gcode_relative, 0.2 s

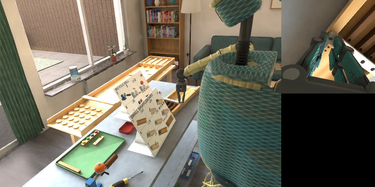R 570 -607 64, -1 0 -100, 95 32 -1, 17. Base. Camera -88 845 928, 53 -72 -44, -82 -56 -8

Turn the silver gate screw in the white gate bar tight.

G91 G1 X5.7 Y2.9 Z-0.1 A0.3 B-0.2 C22.0 S16.8
